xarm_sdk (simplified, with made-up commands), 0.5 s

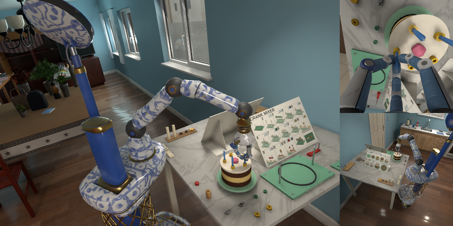R 196 -548 183, 0 -1 -100, 73 68 0, 6, tips 0 -10 147, 11 6 147, -8 5 147. Base. Camera -691 -815 876, 73 55 -41, 54 -83 -16
arm.set_servo_cartesian([196.2, -548.1, 182.6, -179.9, 0.5, 133.2])
arm.set_gripper_position(33)
arm.move_thumb(0.0, -10.0, 146.6)
arm.move_index(10.6, 6.4, 146.5)
arm.move_middle(-8.5, 5.0, 146.7)
base.move(0.0, 0.0, 0.0)

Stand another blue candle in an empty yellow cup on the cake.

arm.set_servo_cartesian([196.2, -547.2, 208.6, -179.9, 0.5, 133.2])
arm.set_gripper_position(136)
arm.move_thumb(0.0, -19.5, 146.5)
arm.move_index(16.8, 10.3, 146.5)
arm.move_middle(-15.6, 9.1, 146.6)
base.move(0.0, -0.2, 0.0)
